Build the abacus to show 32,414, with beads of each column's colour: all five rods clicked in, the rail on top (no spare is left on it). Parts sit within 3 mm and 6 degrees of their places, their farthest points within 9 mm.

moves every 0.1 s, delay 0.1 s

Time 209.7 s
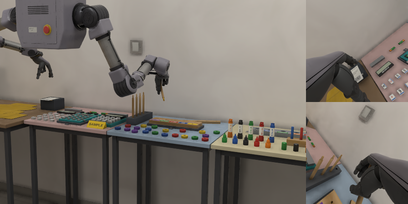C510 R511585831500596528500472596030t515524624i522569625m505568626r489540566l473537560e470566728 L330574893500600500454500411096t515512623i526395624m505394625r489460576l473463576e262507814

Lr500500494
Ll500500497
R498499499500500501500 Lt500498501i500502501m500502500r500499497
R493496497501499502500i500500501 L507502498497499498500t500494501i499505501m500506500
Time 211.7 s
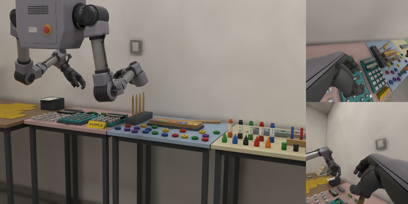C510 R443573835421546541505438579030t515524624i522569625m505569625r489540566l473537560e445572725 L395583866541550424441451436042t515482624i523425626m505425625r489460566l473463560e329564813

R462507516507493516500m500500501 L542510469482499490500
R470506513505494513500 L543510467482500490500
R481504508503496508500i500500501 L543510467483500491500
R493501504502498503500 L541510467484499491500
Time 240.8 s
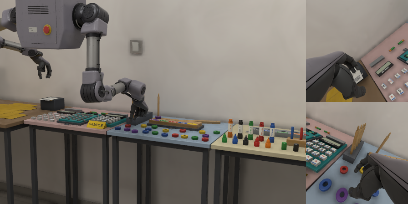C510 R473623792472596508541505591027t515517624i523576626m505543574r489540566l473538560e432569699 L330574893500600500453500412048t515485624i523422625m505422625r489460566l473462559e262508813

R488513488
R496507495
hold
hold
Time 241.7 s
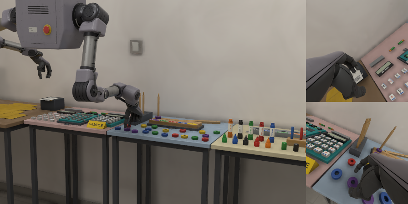C510 R470627788472596507541505591027t515517624i523576626m505543574r489540566l473538560e428568697 L330574893500600500453500411048t515485624i523422625m505422625r489460566l473462559e262508813

R500511499t500503500i500497500m500500501r500499500l500499500
R499511500t500504500i500496500m500500501l500500501
R500507500t500503500i500497500m500500501r500500501l500500501
Ri500496500
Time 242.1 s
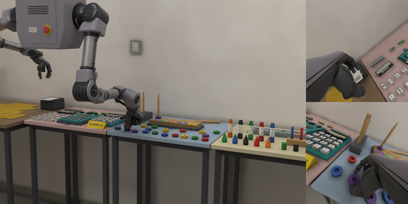C510 R470631788472596508542504591020t515522624i523570625m505543575r489540566l473537560e428568697 L330574893500600500453500411048t515485624i523422625m505422625r489460566l473462559e262508813

Rt500503500i500496500m500500499
Rt500501500i500499500
R499499500t500507499i499493498m500500498r500500498l500500498
R500494500t501513497i499487496m500500497r500500497l500500497
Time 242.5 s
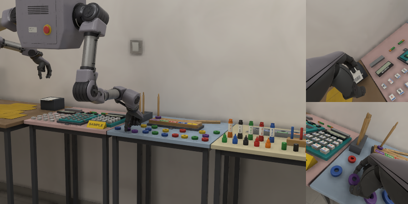C510 R470631788472596508542504591018t515523624i522569625m505543574r489540566l473537560e428568697 L330574893500600500453500412048t515485624i523422625m505422625r489460566l473462559e262508813

R501486501t502517496i499484495m500500497
R506475506t501511498i499490498m500500497r500500497l500500497
R512467513t502507499i500494499m500500497r500500497
R521462522m500500497l500500498
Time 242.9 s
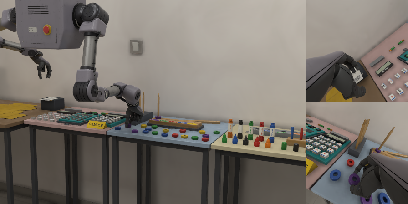C510 R472622791472596509542504591016t514524624i522568625m505544570r489540562l473537556e431568698 L330574892500600500453500411048t515485624i523422625m505422625r489460566l473462559e262508813

R526463526i499493498m500500497r500500497l500500498
R528464528m500500497l500500498
R528465529
R528465529m500500497r500501498l500501498
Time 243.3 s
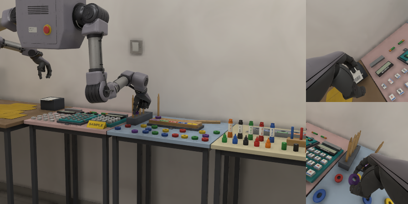C510 R482609801472596508542504591017t515524624i522568625m505544567r489540559l473537554e441570705 L330574893500600500453500412048t515485624i523422625m505422625r489460566l473462559e262508813

R528464529
R528463529
R528465529m500501499r500501499l500501499
R530468530
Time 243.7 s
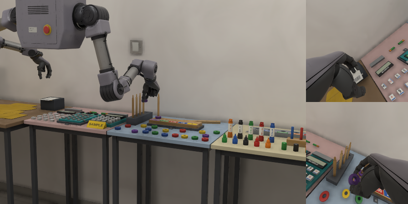C510 R495592814472596508542504591017t515524624i522568625m505544564r488541558l473539552e459570722 L330574893500600500453500411048t515485624i523422625m505422625r489460566l473462559e262508813

R532473532
R532483533
R531491533
R523498524500500500500i499492498r500501499l500501500
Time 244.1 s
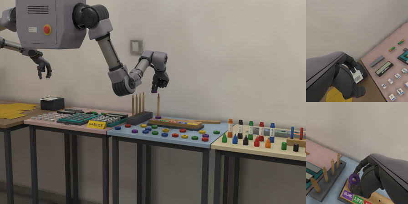C510 R507584826472596508542505591017t515524624i522568625m505545564r488542557l472539552e468566734 L331574893500600500453500411048t515485624i523422625m505422625r489460566l473462559e262509813

R514500515t501510498i499491498
R506502506t501508498i499492498m500500499l500501499
R502501502t501507499i499493499
hold
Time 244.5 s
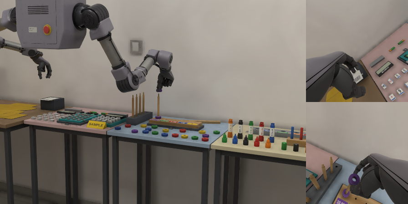C510 R512584832472596508542505591017t515524624i522568625m505545563r488543556l472540551e472563743 L330574893500600500453500411048t515485624i523422625m505422625r489460566l473462559e262508813

R500500500l500500501
Rm500500501
hold
hold
R499505500
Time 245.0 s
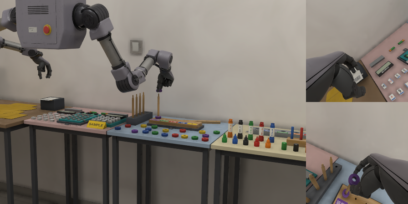C510 R512584832472596508542505591017t515524624i522568626m505545564r488543556l472540552e472563743 L330574893500600500453500411048t515485624i523422625m505422625r489460566l473462559e262508813

R498511500
R498517499
R499521499
R500525500
